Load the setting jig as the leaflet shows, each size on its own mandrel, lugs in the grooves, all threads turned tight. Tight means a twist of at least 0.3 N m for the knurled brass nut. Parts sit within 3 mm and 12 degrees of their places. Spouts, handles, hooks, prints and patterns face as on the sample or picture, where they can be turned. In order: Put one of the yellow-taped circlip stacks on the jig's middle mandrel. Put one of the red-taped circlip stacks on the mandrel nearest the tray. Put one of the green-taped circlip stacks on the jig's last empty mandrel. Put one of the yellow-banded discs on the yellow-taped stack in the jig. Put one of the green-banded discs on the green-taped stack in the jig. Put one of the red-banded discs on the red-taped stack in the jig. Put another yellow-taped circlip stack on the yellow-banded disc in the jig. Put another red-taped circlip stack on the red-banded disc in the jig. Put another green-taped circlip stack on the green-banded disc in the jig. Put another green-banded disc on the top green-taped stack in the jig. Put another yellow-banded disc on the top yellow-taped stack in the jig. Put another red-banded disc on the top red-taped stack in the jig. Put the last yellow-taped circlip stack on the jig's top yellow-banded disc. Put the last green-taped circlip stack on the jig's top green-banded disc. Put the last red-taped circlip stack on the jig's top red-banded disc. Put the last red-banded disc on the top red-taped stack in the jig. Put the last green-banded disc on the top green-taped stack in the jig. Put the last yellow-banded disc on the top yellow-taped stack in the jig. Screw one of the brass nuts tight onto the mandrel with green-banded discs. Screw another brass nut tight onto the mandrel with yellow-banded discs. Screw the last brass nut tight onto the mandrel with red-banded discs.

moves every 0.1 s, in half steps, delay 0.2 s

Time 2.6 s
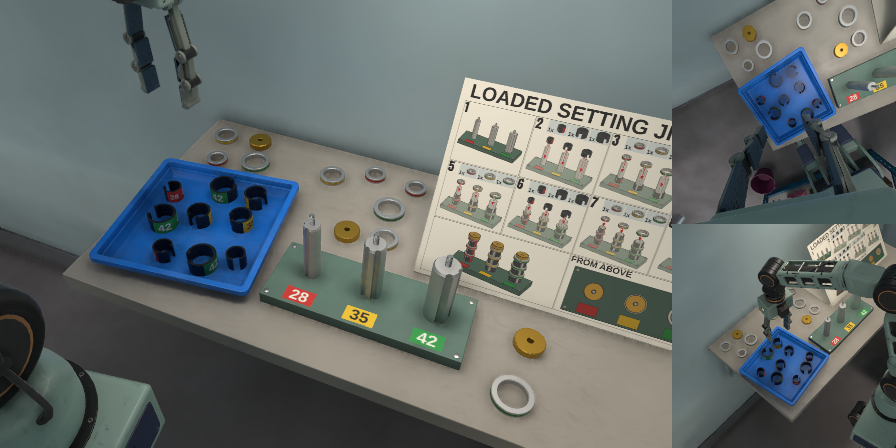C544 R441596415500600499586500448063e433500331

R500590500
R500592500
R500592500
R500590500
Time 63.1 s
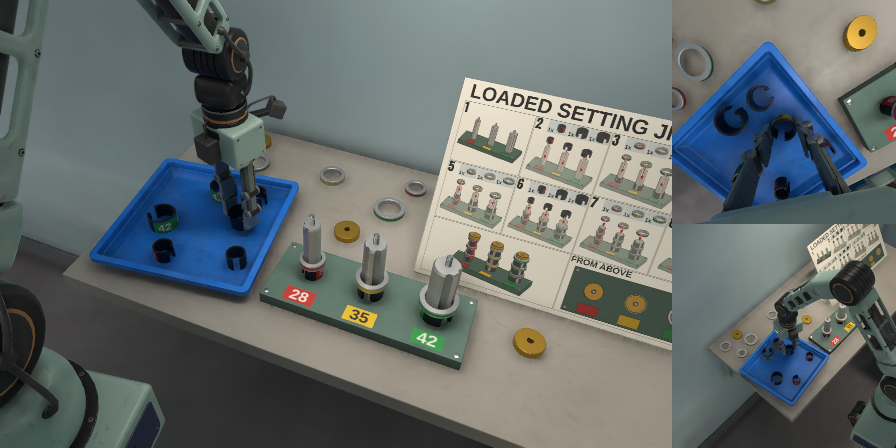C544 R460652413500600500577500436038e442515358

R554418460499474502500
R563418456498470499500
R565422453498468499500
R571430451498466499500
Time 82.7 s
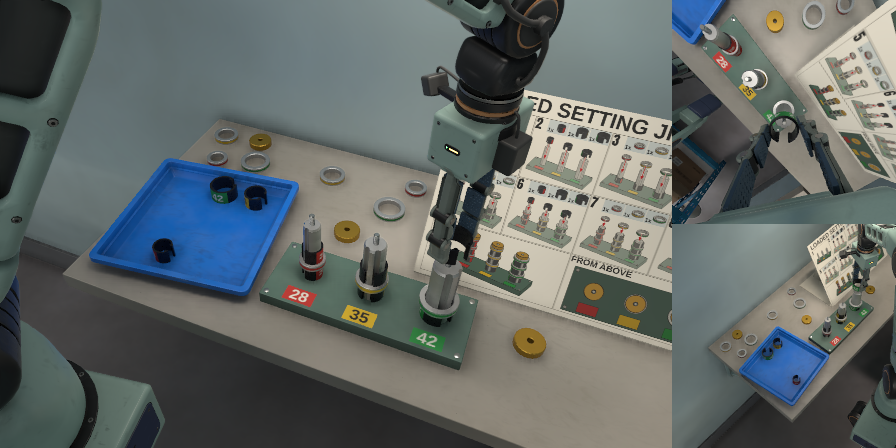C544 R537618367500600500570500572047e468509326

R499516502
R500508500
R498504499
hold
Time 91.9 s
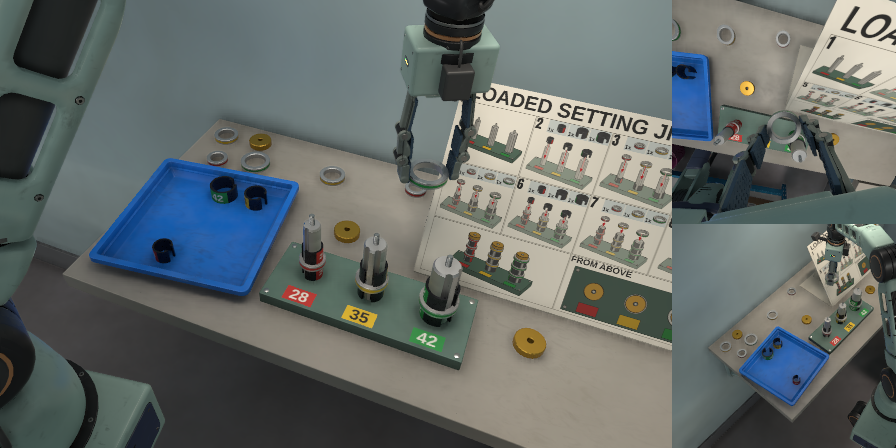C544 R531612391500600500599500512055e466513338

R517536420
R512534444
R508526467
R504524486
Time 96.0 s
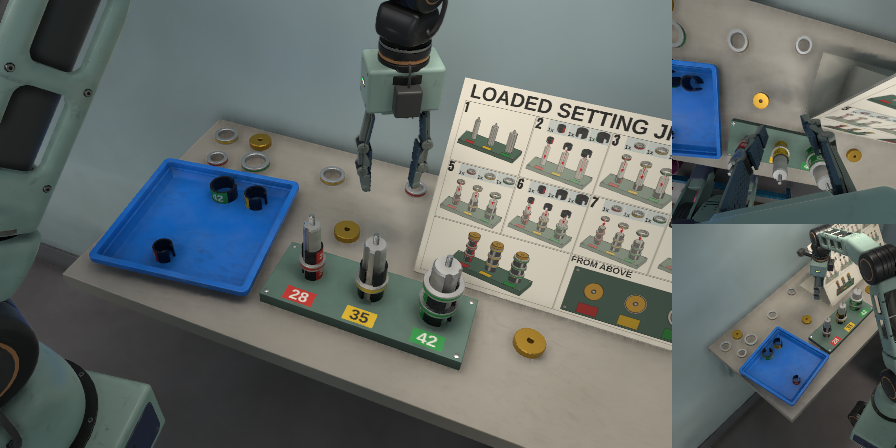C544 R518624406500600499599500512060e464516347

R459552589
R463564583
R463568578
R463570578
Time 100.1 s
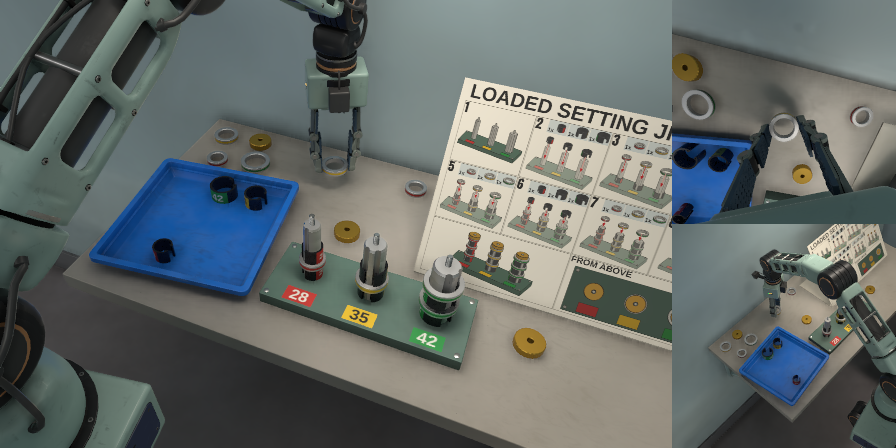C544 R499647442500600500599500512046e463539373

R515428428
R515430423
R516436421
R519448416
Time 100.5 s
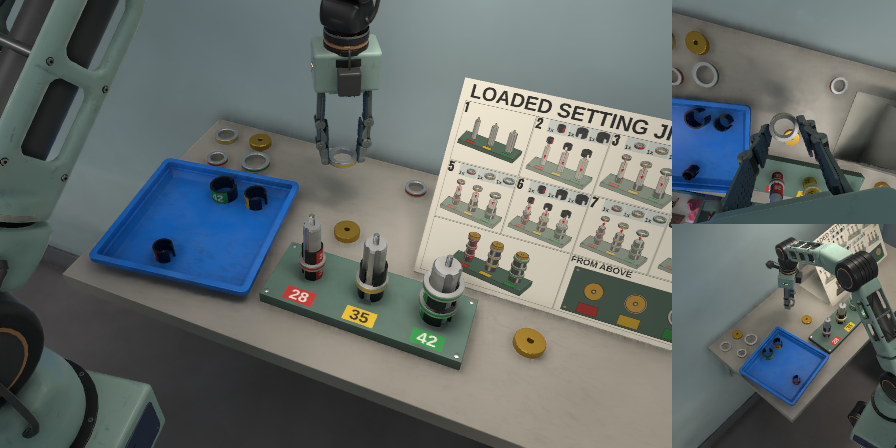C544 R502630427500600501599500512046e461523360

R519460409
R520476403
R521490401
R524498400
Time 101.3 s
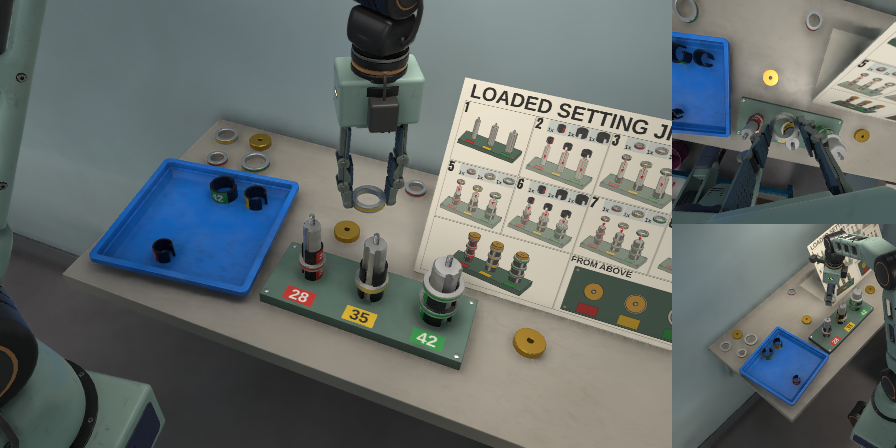C544 R511619386500600500599500512046e455506334

R508508467
R504516486
R502522497
R500522500
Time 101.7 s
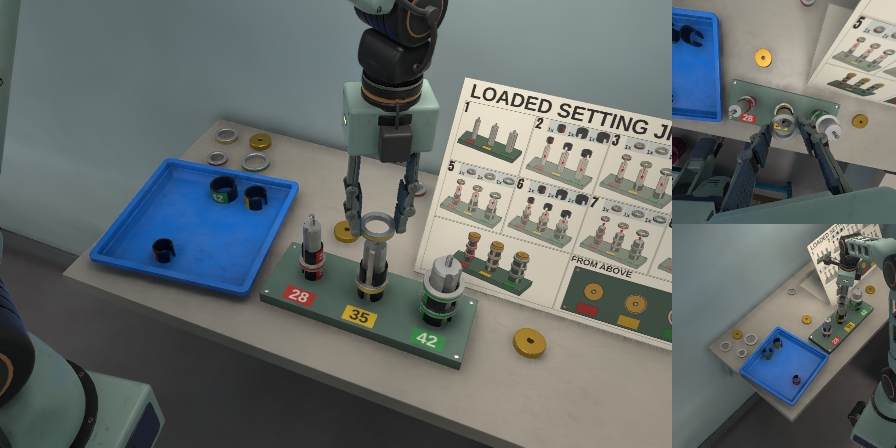C544 R513620376500600500599500512046e454504329

R500516500
R500508500
hold
hold
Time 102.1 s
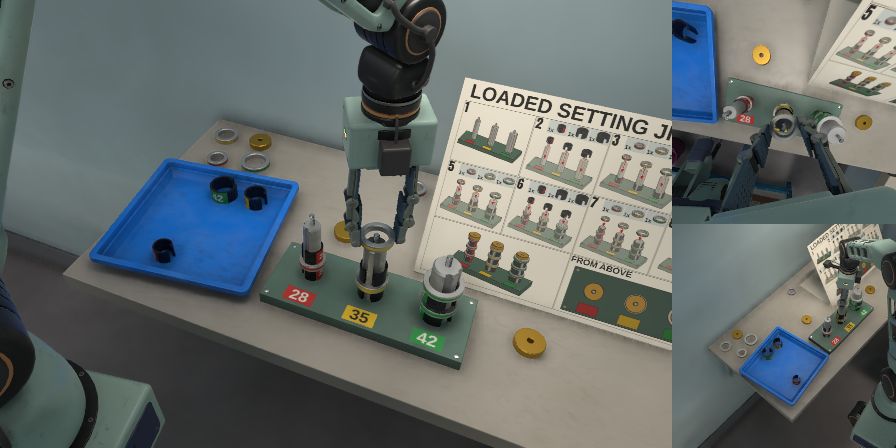C544 R513624376500600500599500512046e455505330

R500500500
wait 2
R499504502
R499508502
R500512500
R500514500
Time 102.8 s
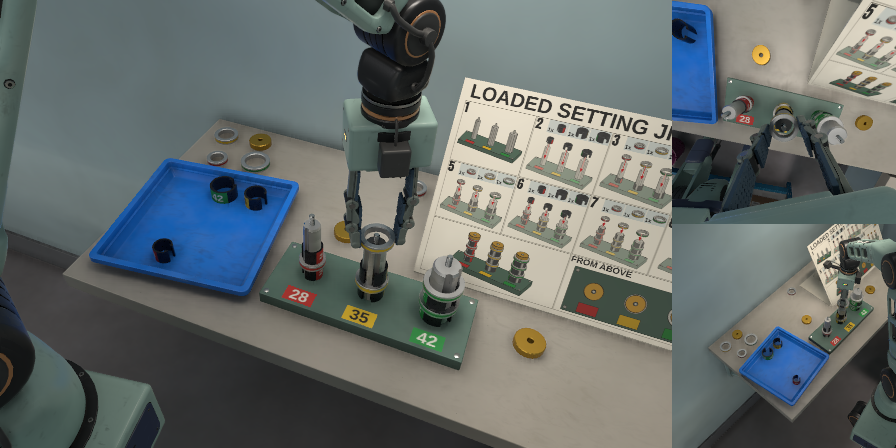C544 R513625376500600500599500512046e456505330

R500522500
R500532500
R500538500
R500538500
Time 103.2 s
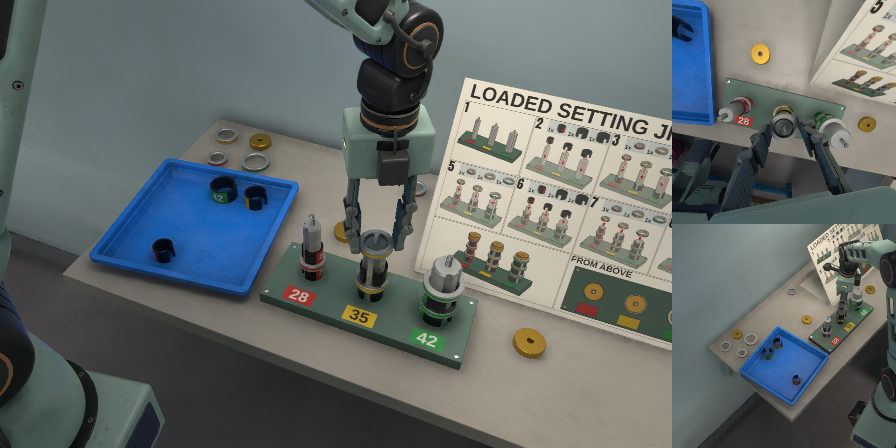C544 R513628376500600500599500512046e457506332

R500528500
R500516500500500500511
hold
hold
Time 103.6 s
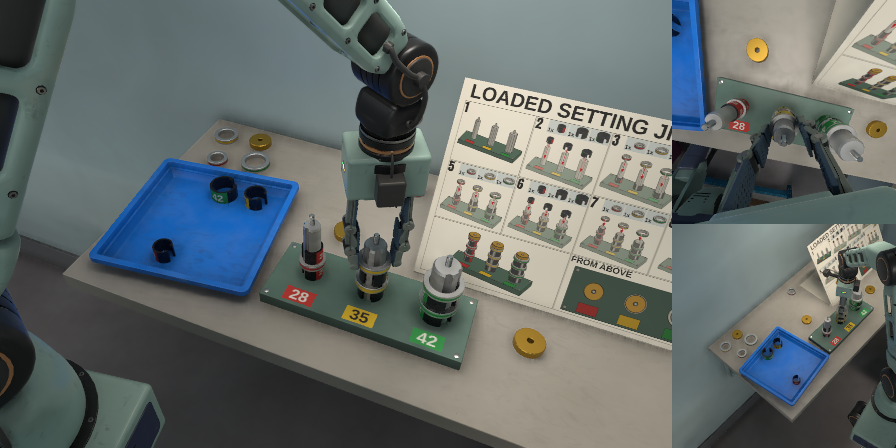C544 R513636376500600500599500512046e460508334

hold
hold
hold
R500488500
R499472502
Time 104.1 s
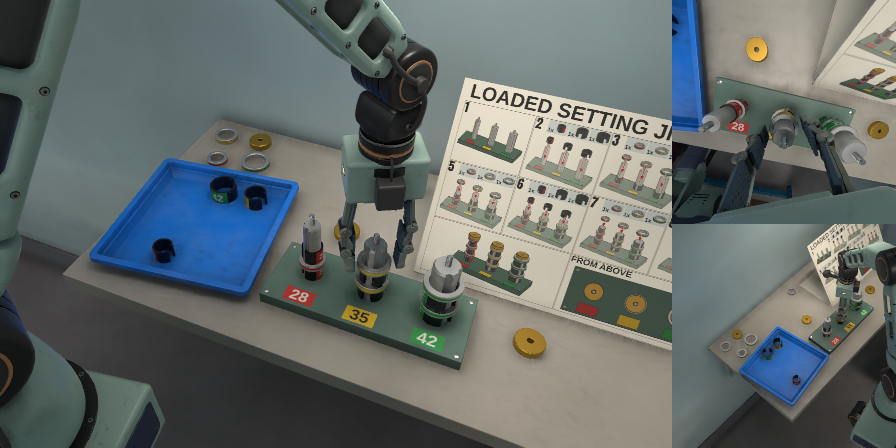C544 R513637376500600500599500512057e461509335

R495448504
R488432512500500500495
R473434530
R457450549
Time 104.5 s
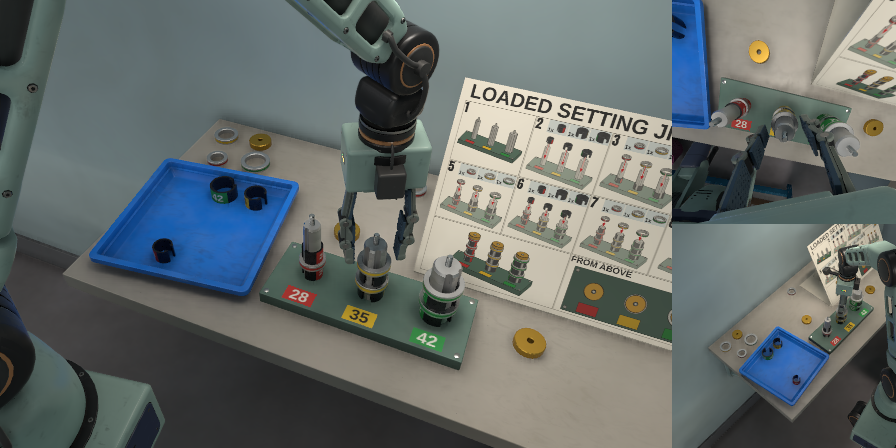C544 R513631376500600500599500512057e458507333

R445470565
R435488575
R431498582
R430502584
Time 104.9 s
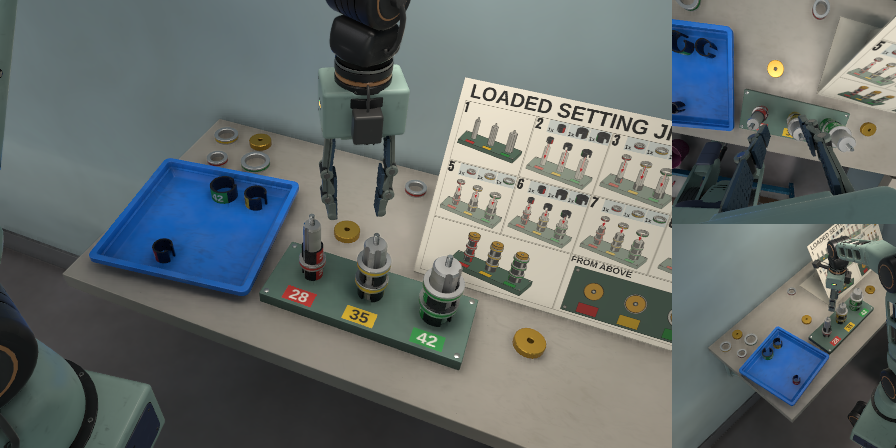C544 R504620386500600500599500512052e451504332

R431502582
R432500580
R429500581
R429502581
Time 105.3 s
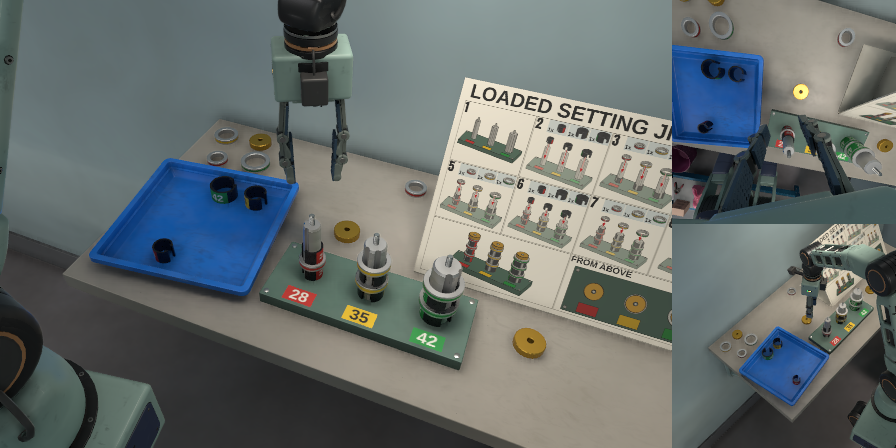C544 R489619404500600499599500512052e448506339

R431506582
R432510580
R434526577
R437542575
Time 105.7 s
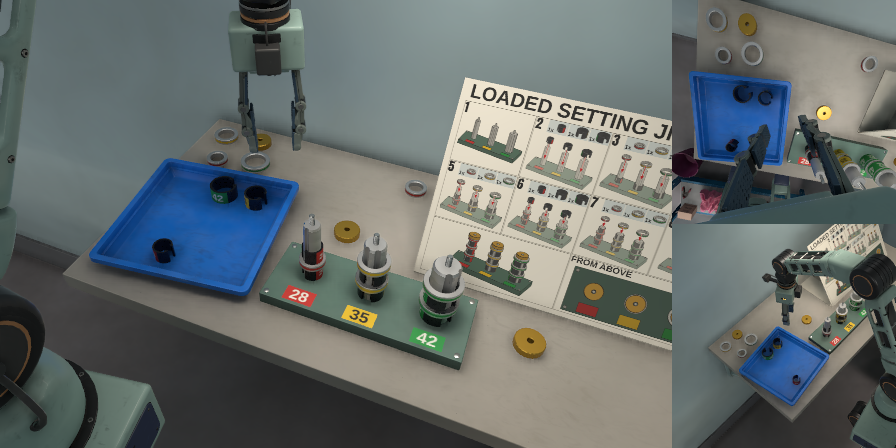C544 R474620421500600499599500512052e446509348

R442556570
R444564567
R446568564
R445570562
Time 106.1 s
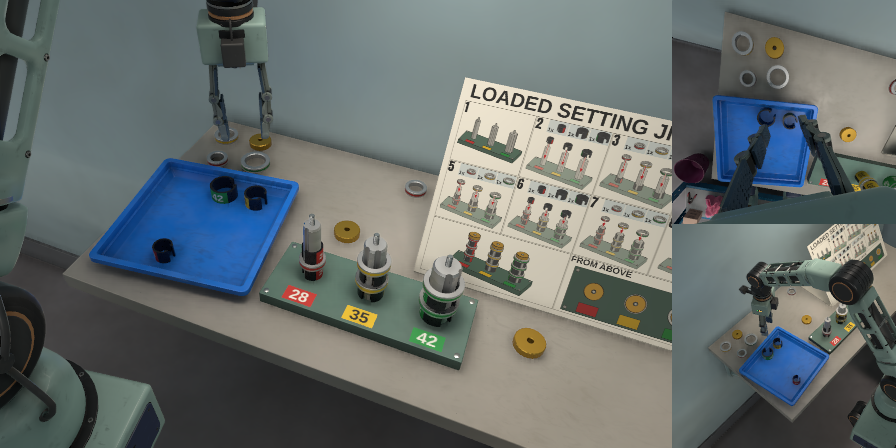C544 R461627436500600499599500512052e443518361

R447566562
R451562559
R465546544
R477530528
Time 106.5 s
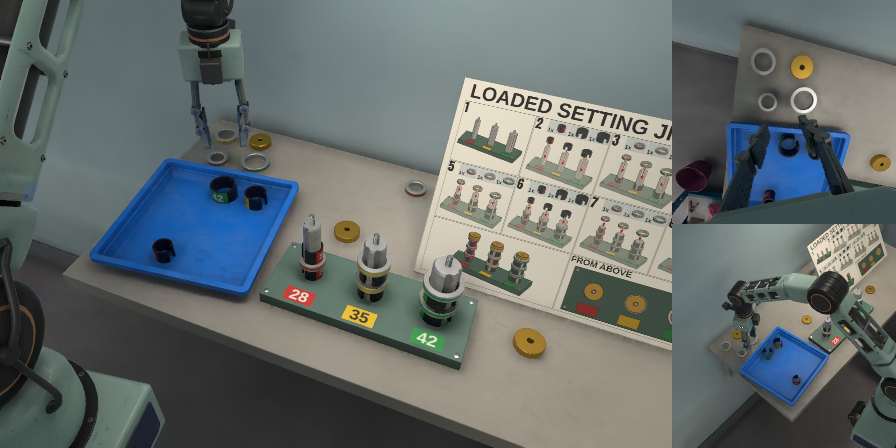C544 R448643451500600499599500512052e440530375

R490516513
R498510503
hold
R501500498
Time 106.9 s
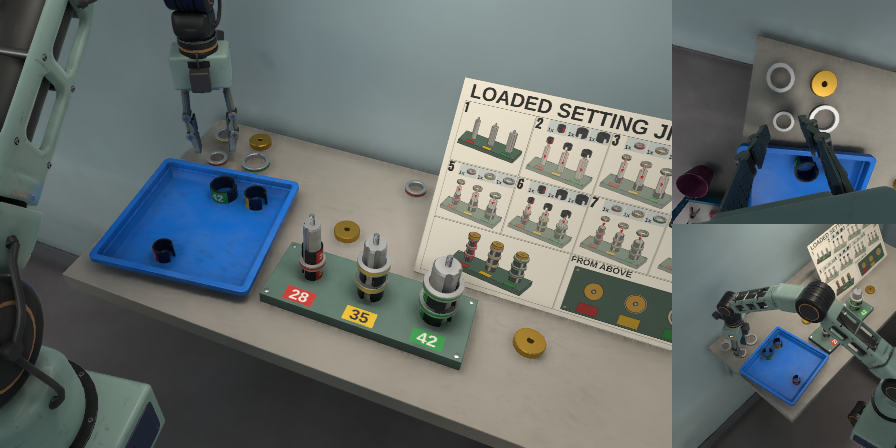C544 R442651458500600499599500512052e437538381

hold
hold
R500510500
R500518500
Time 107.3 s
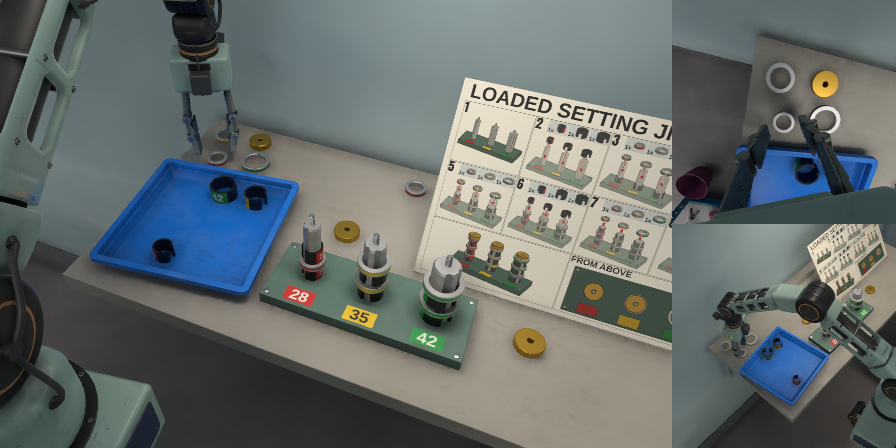C544 R442652458500600500599500512052e437538381

R500524500
R500524500
R500520500
R500512500
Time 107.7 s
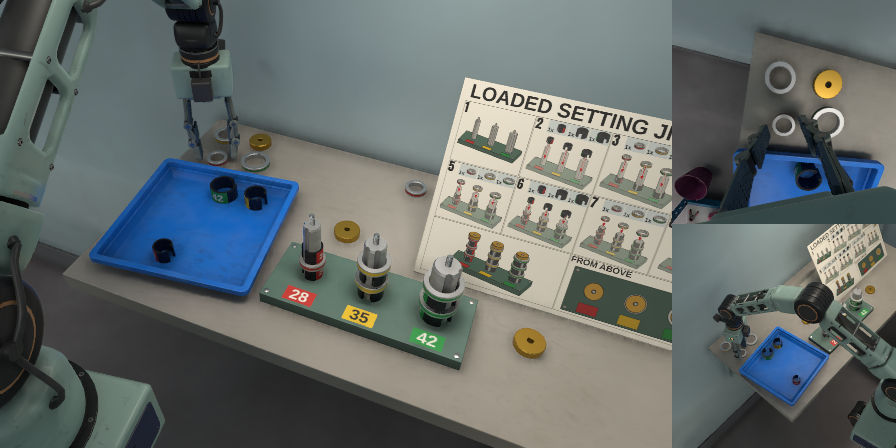C544 R442656458500600499599500512052e437540382

hold
hold
R500500500500500500460
R500500500500500500460
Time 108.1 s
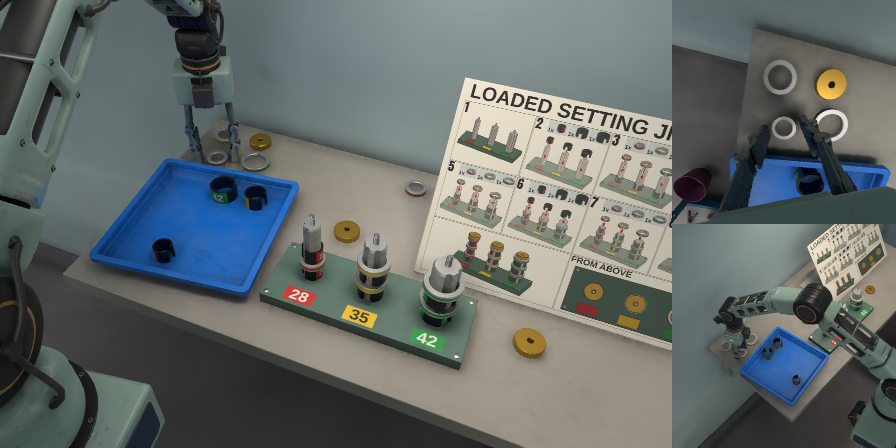C544 R442658458500600499599500512052e437541383

R500500500500500500460
R500500500500500500460
R500500500500500500490
R500500500500500500490
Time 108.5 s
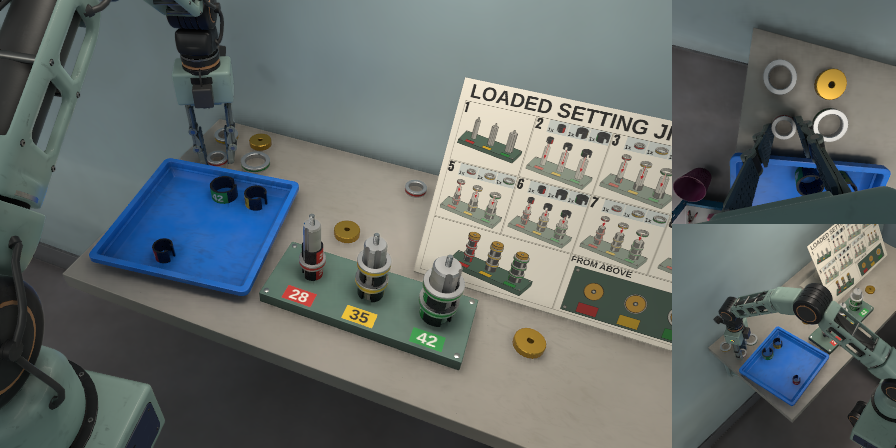C544 R442658458500600499599500512038e437541383

R500500500500500500490
hold
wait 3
R501488498
R503474495
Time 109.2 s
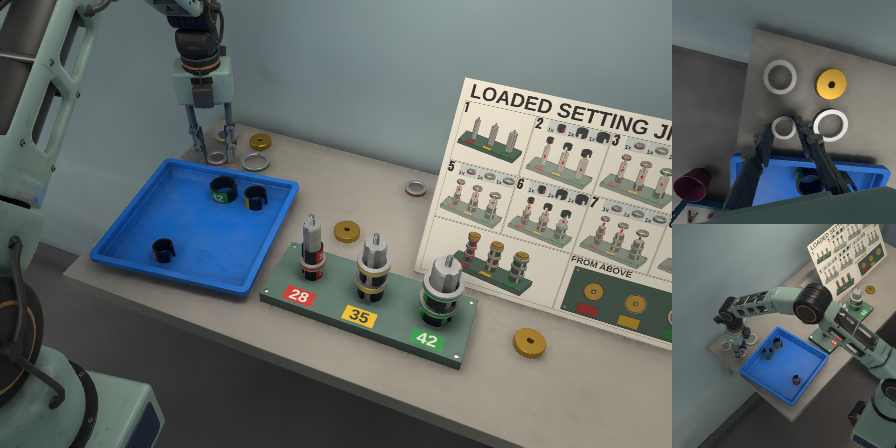C544 R442658458500600499599500512038e437541383

R513450482
R522432467
R531422451
R536422442
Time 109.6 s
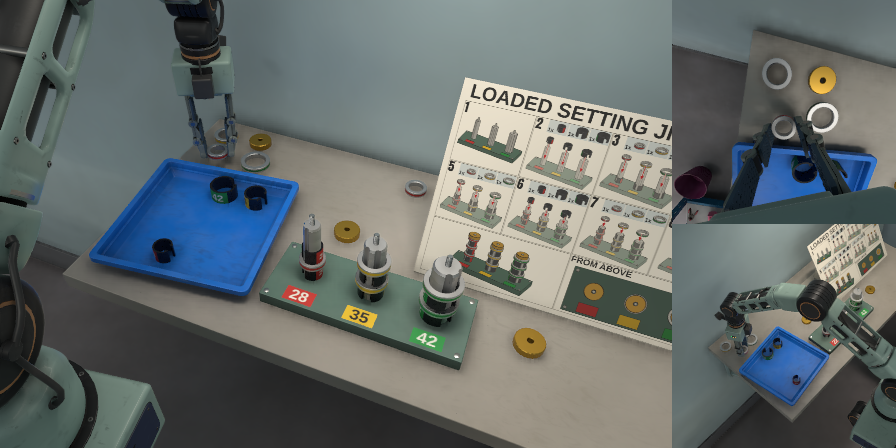C544 R444650455500600500599500512038e438537380

R541422438
R543426435
R545430431
R546438430
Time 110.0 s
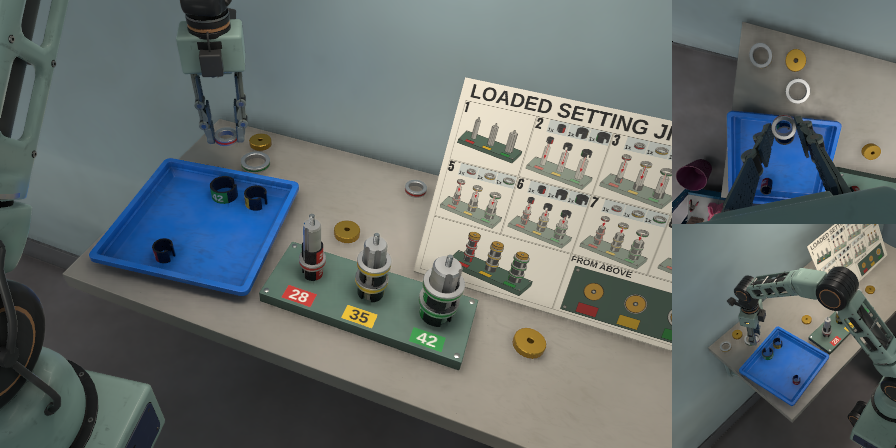C544 R452633443500600500599500512038e440522367

R552448424
R553464418
R555482414
R559494412
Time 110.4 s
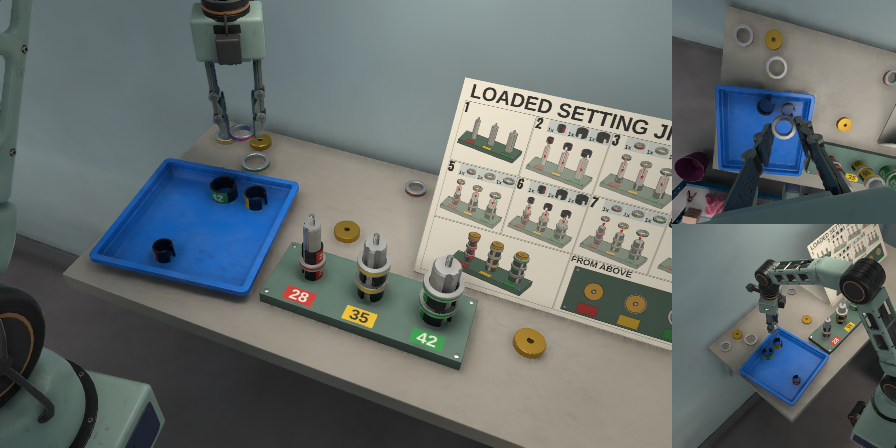C544 R463621427500600500599500512038e442511352

R561500413
R559500412
R558500413
R559500412
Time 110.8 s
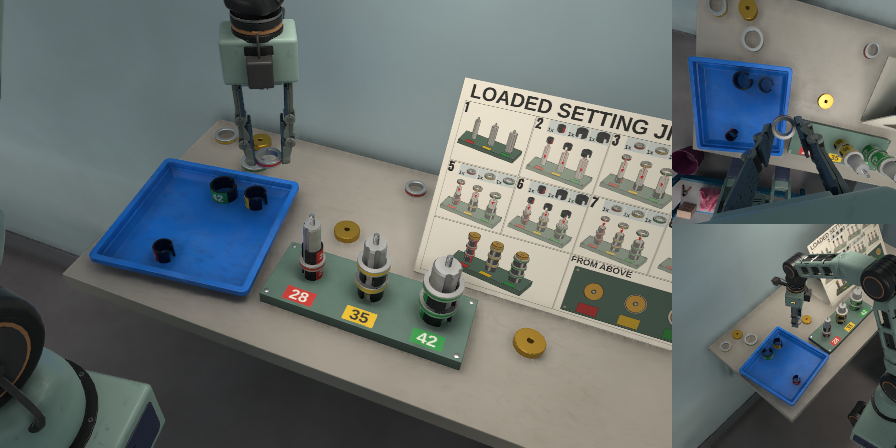C544 R476619408500600500599500512038e443505340

R554500420
R546500430
R531502451
R519508472
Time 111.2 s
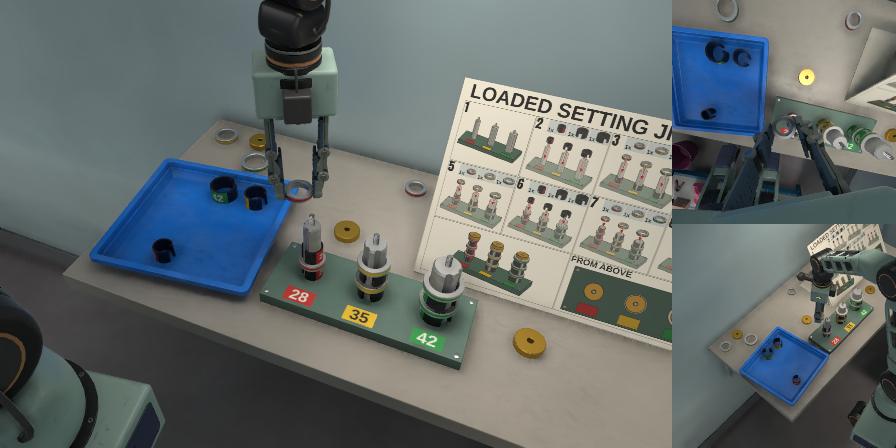C544 R488619390500600500599500512038e443502330

R510516487
R503522495
R500522500
R499516502
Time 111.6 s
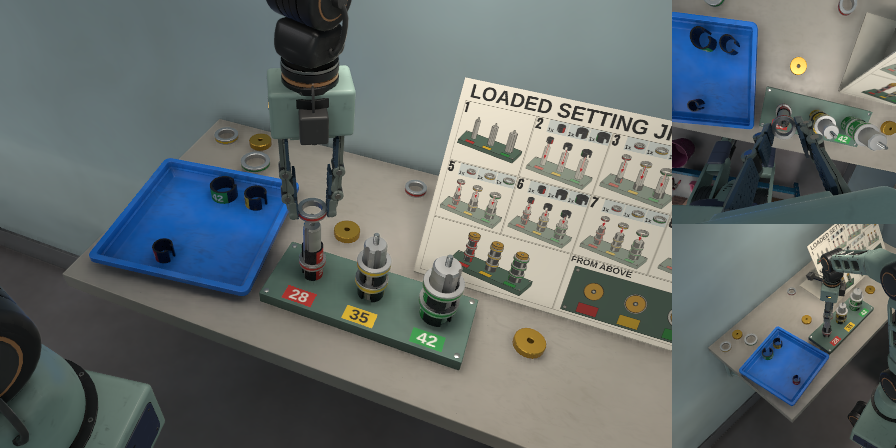C544 R492622384500600500599500512038e444501328

R500508500
R500504500
hold
hold
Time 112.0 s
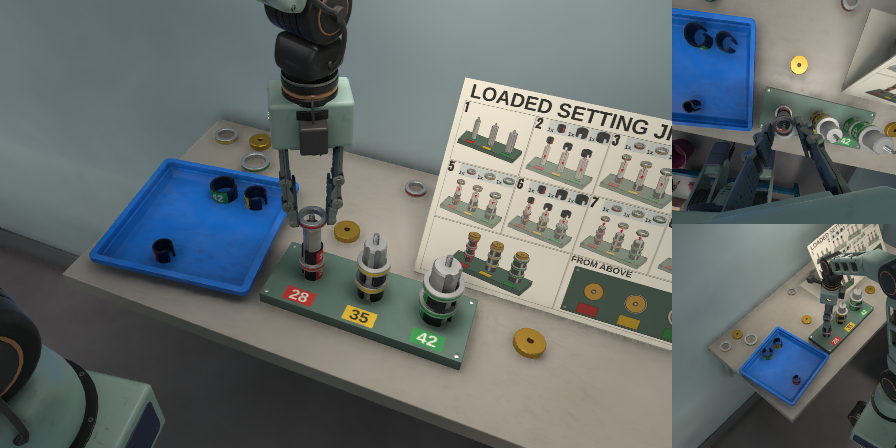C544 R491625384500600500599500512038e445502330

hold
R500502500
R498508499
R499512497
R500514500
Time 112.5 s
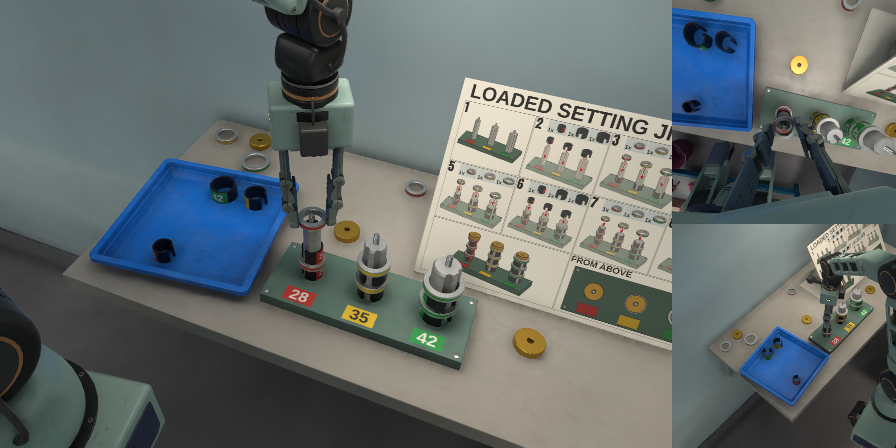C544 R491625384500600500599500512038e446502330

R500522500
R500532500
R500538500
R500538500
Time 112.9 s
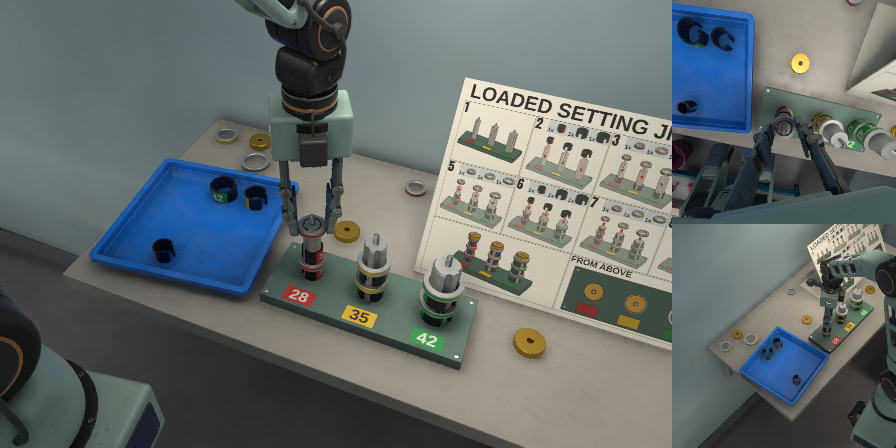C544 R491630384500600500599500512038e447503332

R500526500
R500516500500500500511
hold
hold
